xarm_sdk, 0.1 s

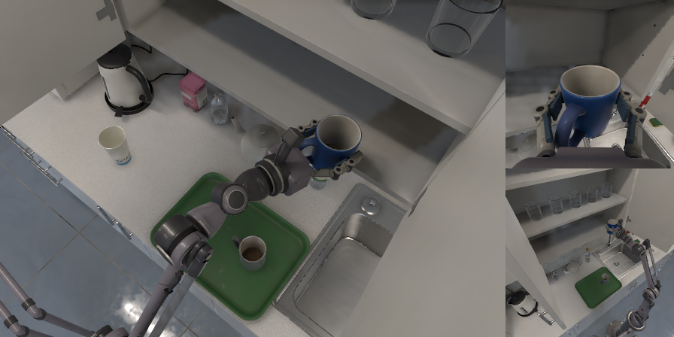R 565 -112 613, 94 -30 -16, -30 -95 0, 76. Camera 144 -241 1249, 38 30 -87, 61 -79 0
arm.set_servo_cartesian([565.3, -111.8, 613.5, 178.3, -80.7, -16.0])
arm.set_gripper_position(613)

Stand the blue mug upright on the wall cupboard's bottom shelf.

arm.set_servo_cartesian([570.3, -113.0, 613.5, 178.2, -80.7, -16.0])
arm.set_gripper_position(535)
